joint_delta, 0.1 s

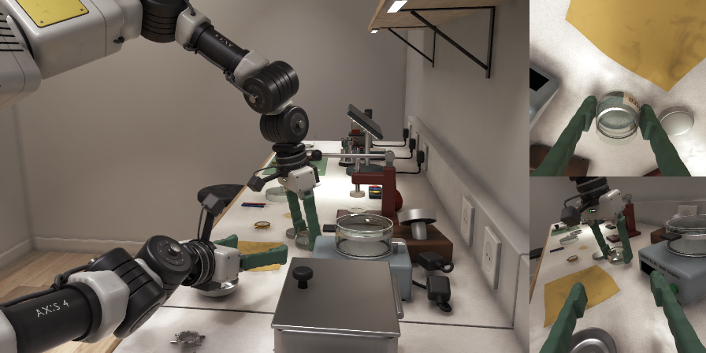R joints 77 -10 -87 69 2 -14 -128, 546 376 73, 37 91 -21, 93 -38 0, 90. L joints -37 133 28 84 -45 10 156, 623 569 30, 18 11 -98, -50 86 0, 59. Torso joints 468. Camera 716 -479 410, -17 96 -23, 99 17 -2

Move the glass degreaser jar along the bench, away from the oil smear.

R501501501503500498500500 L492496511500497493498491 T499
